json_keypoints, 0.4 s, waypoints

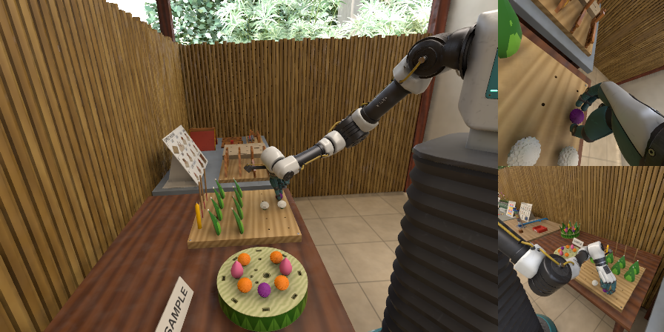R 203 -595 28, -14 11 -98, -64 -77 0, 34, tips 15 22 125, 23 72 126, 6 70 126, -10 40 66, -21 39 59. Base. Camera 788 150 493, -48 -81 -33, -85 52 -4
{"arm": {"points": [220.0, -607.9, 145.7, 220.5, -574.2, 27.4, 186.2, -615.7, 27.7], "thumb": [15.1, 22.3, 125.0], "index": [23.4, 71.8, 125.5], "middle": [6.4, 70.5, 125.6], "ring": [-9.8, 40.2, 66.1], "little": [-21.0, 39.1, 59.5]}, "base": [0.0, 0.0, 0.000]}

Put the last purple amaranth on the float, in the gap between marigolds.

{"arm": {"points": [220.6, -607.6, 143.0, 213.8, -583.3, 24.7, 194.6, -606.5, 24.9], "thumb": [15.1, 31.0, 125.0], "index": [23.4, 64.4, 125.5], "middle": [6.4, 61.7, 125.7], "ring": [-9.9, 40.5, 65.7], "little": [-21.3, 39.7, 58.8]}, "base": [0.1, 0.0, 0.000]}
